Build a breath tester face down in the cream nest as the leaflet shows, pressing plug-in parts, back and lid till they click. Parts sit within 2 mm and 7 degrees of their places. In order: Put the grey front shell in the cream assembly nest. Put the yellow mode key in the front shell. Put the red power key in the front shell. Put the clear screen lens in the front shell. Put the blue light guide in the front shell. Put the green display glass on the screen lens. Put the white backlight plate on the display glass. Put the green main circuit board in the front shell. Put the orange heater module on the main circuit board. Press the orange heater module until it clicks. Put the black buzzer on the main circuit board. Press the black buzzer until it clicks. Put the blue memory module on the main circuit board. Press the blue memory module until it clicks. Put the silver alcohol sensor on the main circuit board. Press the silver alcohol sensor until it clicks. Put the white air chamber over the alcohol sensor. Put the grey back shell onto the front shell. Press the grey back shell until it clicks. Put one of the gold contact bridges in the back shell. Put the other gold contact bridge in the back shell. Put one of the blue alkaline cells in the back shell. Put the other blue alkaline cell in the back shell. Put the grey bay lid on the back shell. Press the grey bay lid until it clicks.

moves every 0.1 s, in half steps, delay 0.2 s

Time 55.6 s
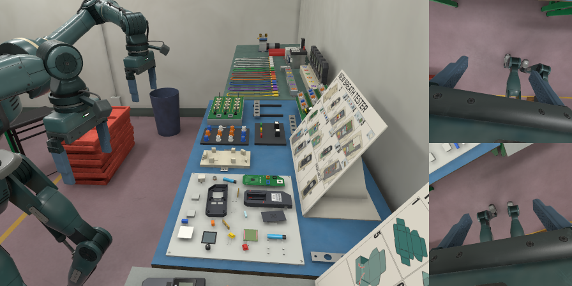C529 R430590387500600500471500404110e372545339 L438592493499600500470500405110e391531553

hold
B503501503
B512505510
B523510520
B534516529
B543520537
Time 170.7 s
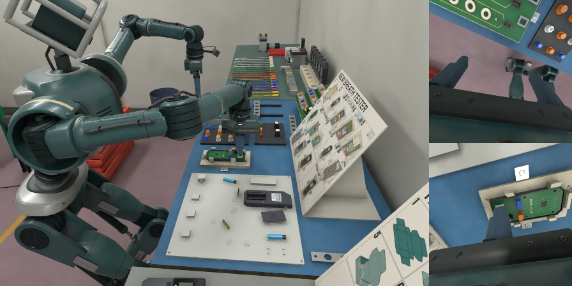C529 R512638473500600500401500510000e478574406 L477612556499600500507500400110e410553591

hold
hold
R499524499
R499504499
R497486494
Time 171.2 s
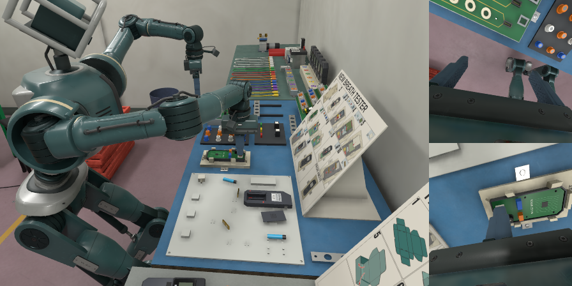C529 R512638473501600500401501510000e478574406 L476612556500600500507500400110e410553591

R497472489
R499476490
hold
hold
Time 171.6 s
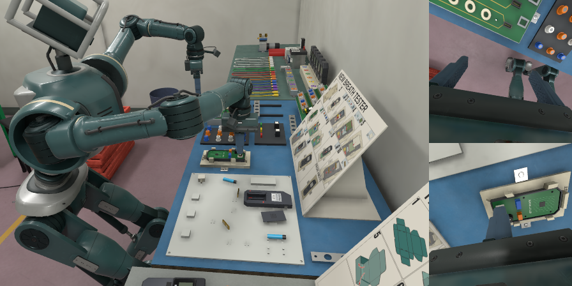C529 R512635471499600500401500510000e477572405 L477612556499600500507500400110e410553591

R487494490500500500530e497484489
R473490479500498500500e494482469
R459490465500496500500e492484449
R446494455500494500500
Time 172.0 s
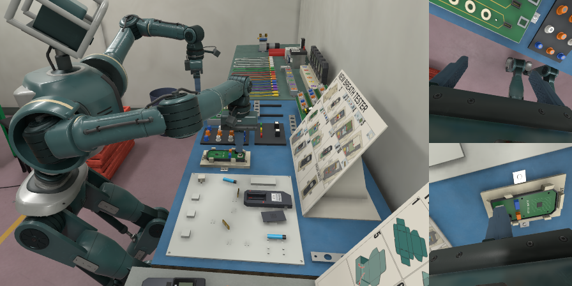C529 R511634470499600500401499510003e477570403 L477612556499600500507500400110e410553591

R432498443500494500500
R424502438500494500500
R425506439499494501500
R434510445500494503500
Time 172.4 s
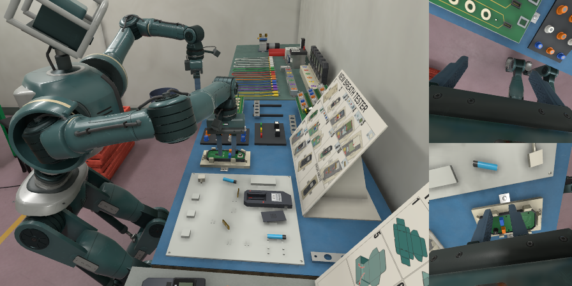C529 R499632460500600500400500506030e474567389 L477612556499600500507500400110e410553591

R446514455500494503500
R459520465499496501500
R475524480500498500500
R487522490500498500500
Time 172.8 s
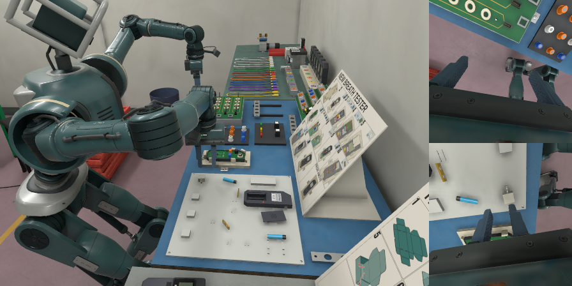C529 R485634448500600500400500502030e469567375 L477612556499600500507500400110e410553591

R496514496
hold
hold
hold
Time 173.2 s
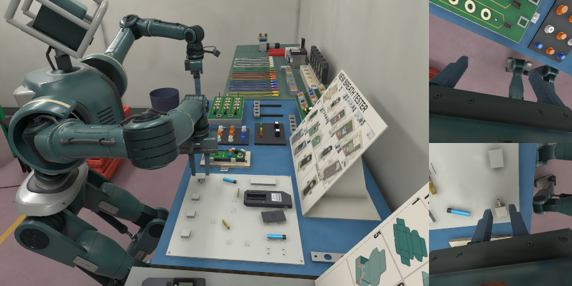C529 R481638445500600500400500500030e468569372 L477612556499600500507500400110e410553591

R501510510
R500520517
R500520514500498500500
R501514504
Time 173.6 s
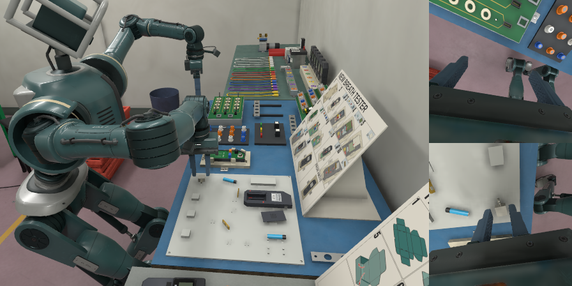C529 R481640446500600500400500500030e468569373 L477612556499600500507500400110e410553591

R500512500
R500510500
R500506500
R500504500
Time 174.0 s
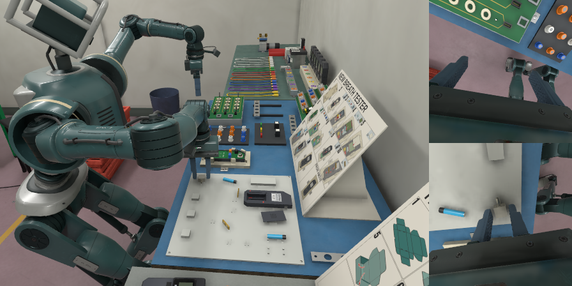C529 R481643447500600500400500499030e470571374 L477612556499600500507500400110e410553591

hold
hold
hold
R500500500500500500488
hold
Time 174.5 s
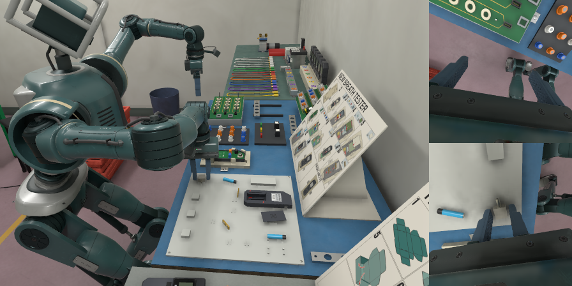C529 R481644447500600500400500499030e470572374 L477612556499600500507500400110e410553591

hold
hold
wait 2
R500482500e497484503
R504464504
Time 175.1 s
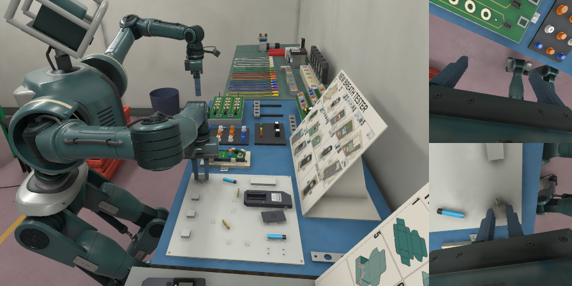C529 R481644447500600500400500499021e470572374 L477612556499600500507500400110e410553591

R521456518500502500500
R544458535500506500500
R566468552500508500500
R580478564500508500500
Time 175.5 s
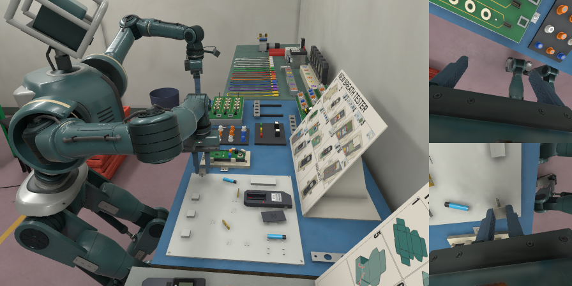C529 R483637449500600500400500500021e470568376 L477612556499600500507500400110e410553591

R582490565500508500500
R575498561500508500500
R564504552501506499500
R552506541501504499500
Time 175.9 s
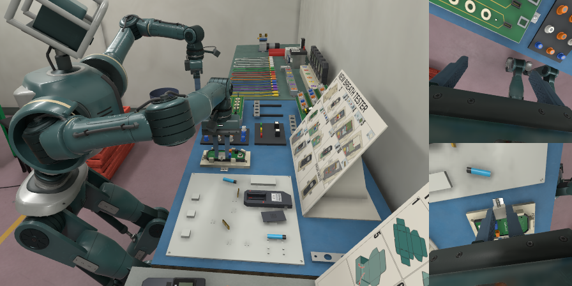C529 R499632462499600500400499506021e475568391 L477612556499600500507500400110e410553591

R537512528501504499500
R523516517
R510516507
R503508503
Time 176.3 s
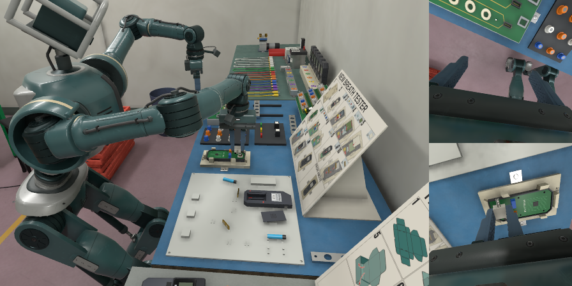C529 R511633472499600500401499510021e477571404 L477612556499600500507500400110e410553591

R501502501
R500502500
hold
hold
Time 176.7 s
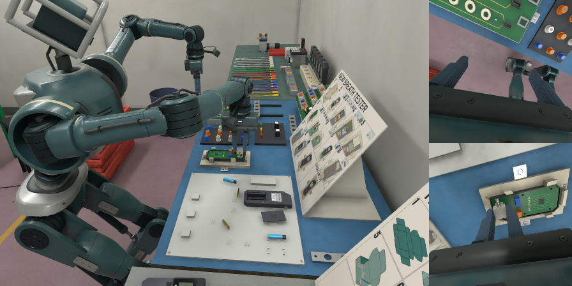C529 R512635473499600500401499511021e477572406 L477612556499600500507500400110e410553591

hold
R501500499
R501504499
R500510500
R500514500
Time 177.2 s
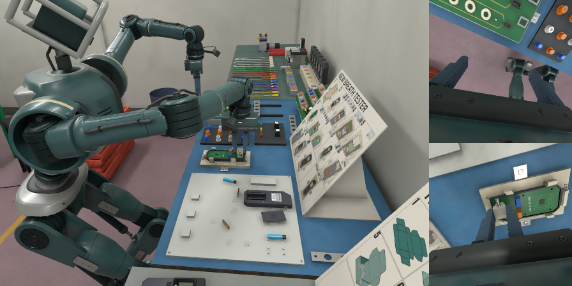C529 R512636473499600501401499511021e477573406 L477612556499600500507500400110e410553591

R500514500
R500512500
R500508500
R500504500
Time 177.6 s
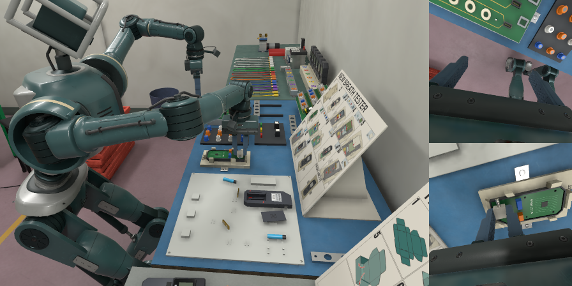C529 R512639473499600501401499511021e478574406 L477612556499600500507500400110e410553591

R500502500
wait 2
R500502500500500500505
hold
R500500500
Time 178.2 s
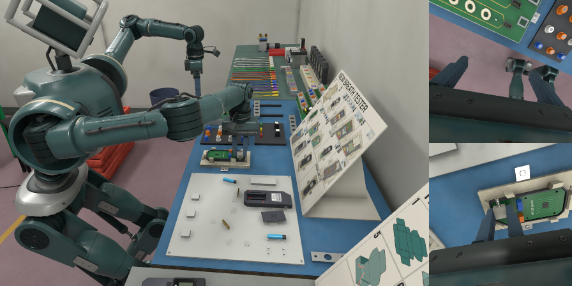C529 R512639473499600501401499511021e478574406 L477612556499600500507500400110e410553591

hold
R500494500
R500486500
R500480497
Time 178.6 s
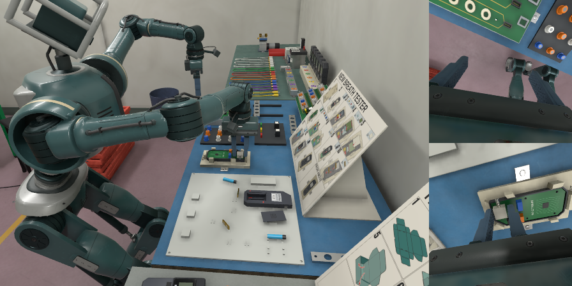C529 R512639473499600500401499511026e478574406 L477612556499600500507500400110e410553591

R500476494
R497480494
hold
hold
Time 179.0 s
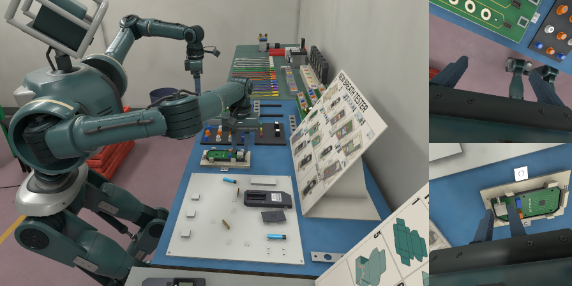C529 R512635472500600501401499511026e477572405 L477612556499600500507500400110e410553591

hold
R507494484500482500540
R511488466500464500540
R516488445500448500538
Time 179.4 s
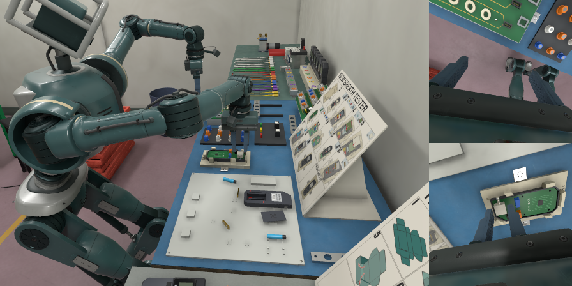C529 R512634471499600500400499509027e477572404 L477612556499600500507500400110e410553591

R519492428500436500500e493492448
R523496412500428500500e489498435
R526498404500422500500
R527502400499418501500
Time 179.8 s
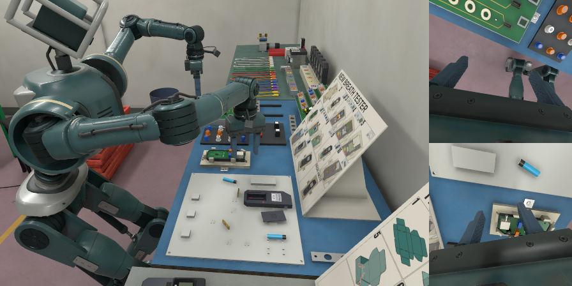C529 R516632458500600501406500467063e476571396 L477612556499600500507500400110e410553591

R527504400497418500500
R526506407500422500500
R524508417500428500500
R520512429500436500500
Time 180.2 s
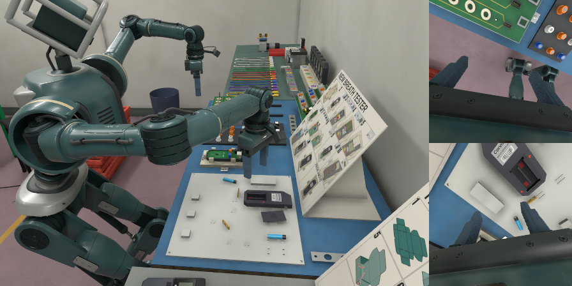C529 R522632436499600500442499419070e473573381 L477612556499600500507500400110e410553591

R516516445500446500500
R510520465499462499500
R504520482499480499500
R500514494500492500500
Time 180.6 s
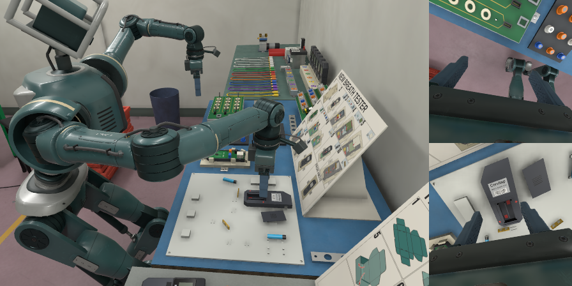C529 R526635422499600500483500401070e469576373 L477612556499600500507500400110e410553591

hold
hold
hold
R501508501
R501518501
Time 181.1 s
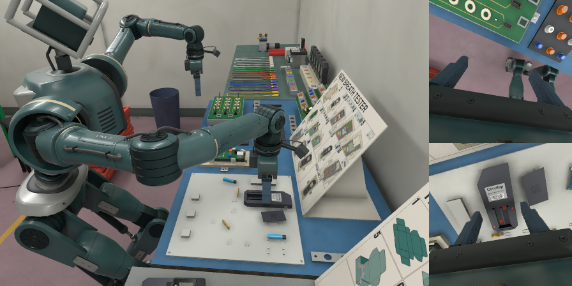C529 R527638420500600500489500401070e469578371 L477612556499600500507500400110e410553591

R500522500
R501516499
R500512500
R500510500
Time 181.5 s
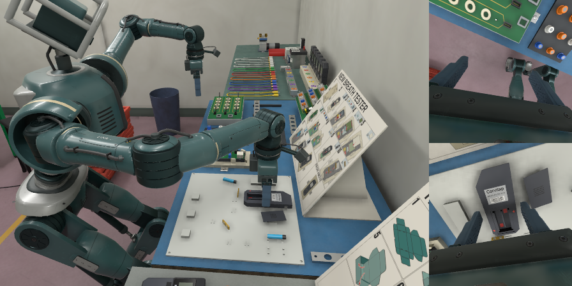C529 R527641421500600500489500401070e469579372 L477612556499600500507500400110e410553591

R500508500
hold
hold
hold
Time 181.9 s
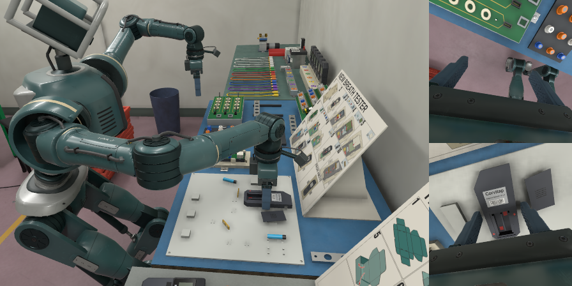C529 R527643420500600500489500401070e469580372 L477612556499600500507500400110e410553591

R500500500500500500482
hold
hold
hold
hold
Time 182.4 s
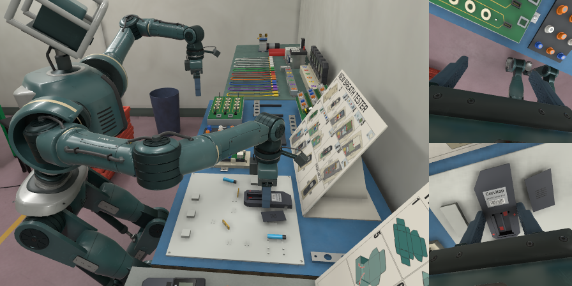C529 R527643420500600500489500401056e469580372 L477612556499600500507500400110e410553591

hold
R500484500
R499466504
R489456523e501474507
R477458548e506472517
R466464573e510476527
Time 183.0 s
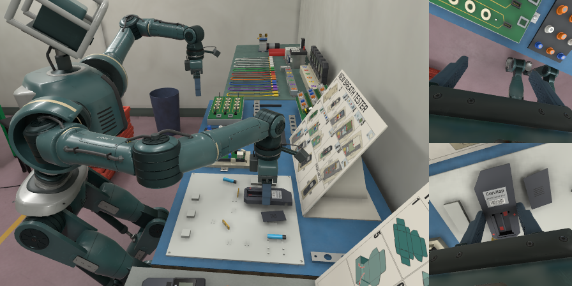C529 R527639421500600500489500401056e469579372 L477612556499600500507500400110e410553591

R457474590
R452484599
R452490602
R452494602
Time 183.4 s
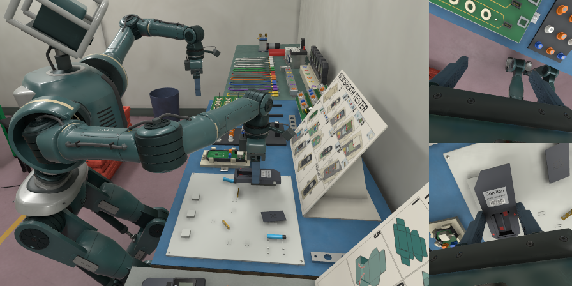C529 R519632435500600500489500401056e471573377 L477612556499600500507500400110e410553591

R452496599
R456500592
R460504582
R467506569e507494555
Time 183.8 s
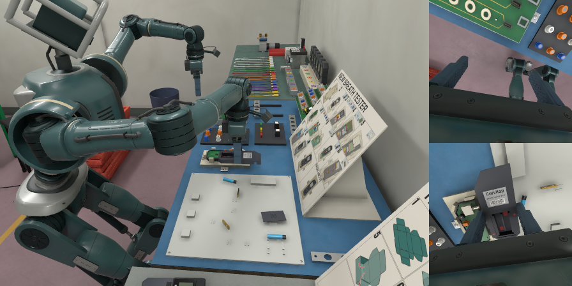C529 R508630458500600500489500401056e475572390 L477612556499600500507500400110e410553591

R474508557
R482512538
R489516523
R496512510
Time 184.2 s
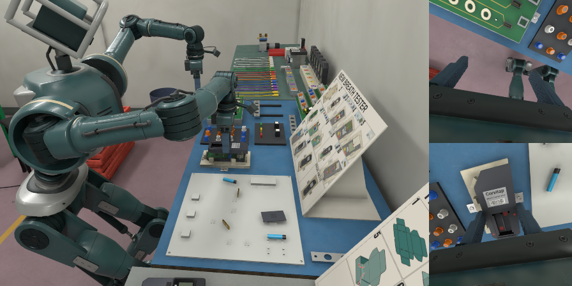C529 R501631473500600500489500401056e477571402 L477613556499600500507500400110e410553591

R499508501
hold
hold
hold
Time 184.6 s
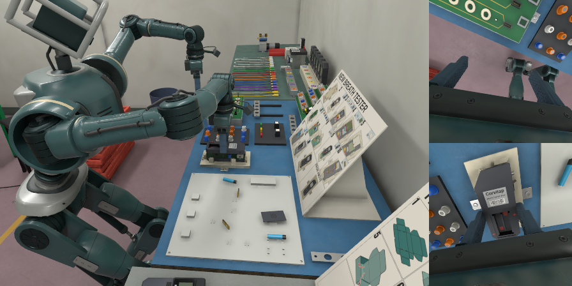C529 R499634476500600500489500401056e477573404 L477612556499600500507500400110e410553591

R500502500
R499504499
R499510499
R501516499
R501514499
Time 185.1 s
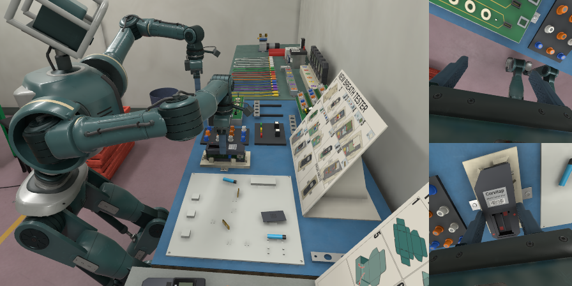C529 R499635476500600500489500401056e477573404 L477612556499600500507500400110e410553591

R500510500
R500508500
R500506500
hold
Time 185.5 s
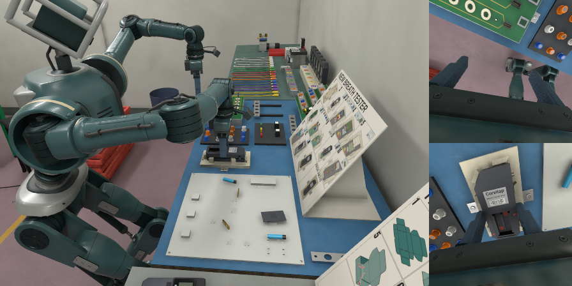C529 R499638476500600500489500401056e478574404 L477612556499600500507500400110e410553591

hold
hold
R500500500500500500510
R500500500500500500507
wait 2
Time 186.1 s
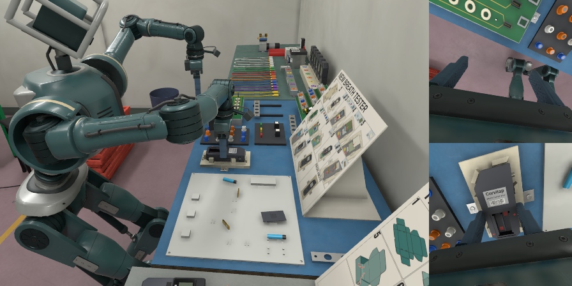C529 R499638476500600500489500401057e478575404 L477612556499600500507500400110e410553591

R500498500
R500492500
R500486500
R500484500
R500488500
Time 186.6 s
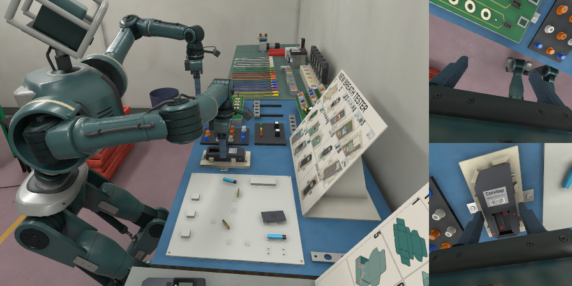C529 R499638476500600500489500401063e478574404 L477612556499600500507500400110e410553591

hold
hold
hold
R500500500500500500467
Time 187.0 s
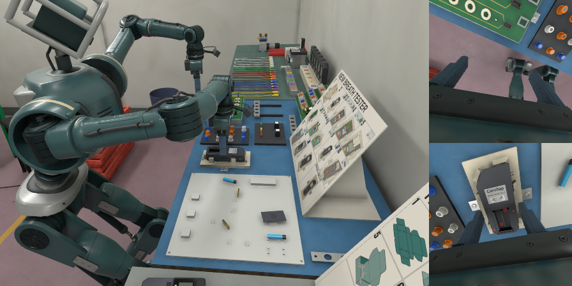C529 R499635476500600500489500401063e477573404 L477612556499600500507500400110e410553591

hold
hold
hold
hold
hold
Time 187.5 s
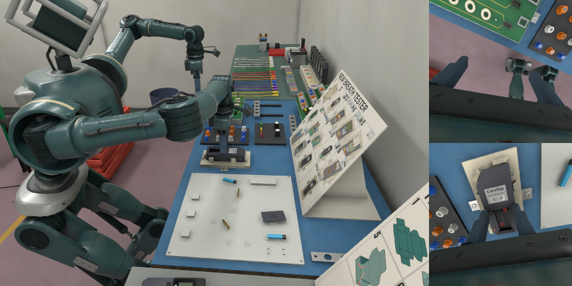C529 R499635476500600500489500401039e477573404 L477612556499600500507500400110e410553591

R507502499
R520504497
R521508499
R510516499
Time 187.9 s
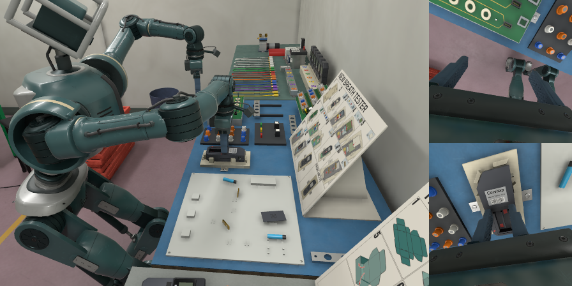C529 R500635476500600500489500401030e477573404 L477612556499600500507500400110e410553591

R503522500
R501532499
R501540499
R501546499
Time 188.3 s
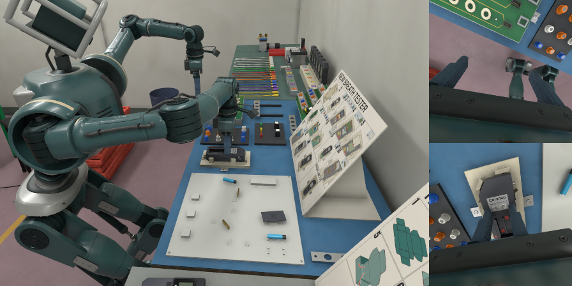C529 R503637476500600500489500401030e478575404 L477612556499600500507500400110e410553591

R501548499
hold
hold
R501526499
R500506500
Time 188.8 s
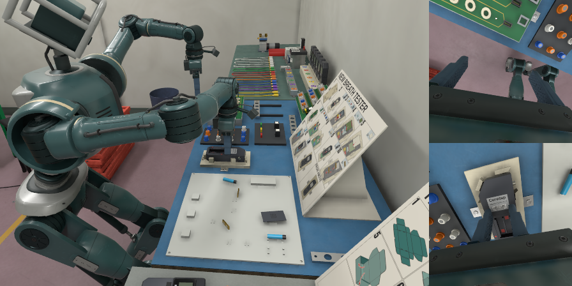C529 R503637476500600500489500401030e478575405 L476612556500600500507500400110e410553591

R500488500
R500474500
R500474500
hold
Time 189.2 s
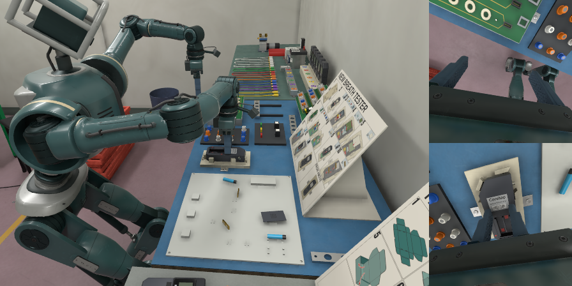C529 R503635476499600500489500401030e478575405 L477613556499600500507500400110e410553591

hold
hold
R501494484500518500482
R503490466500538500500
R506490443500556500500
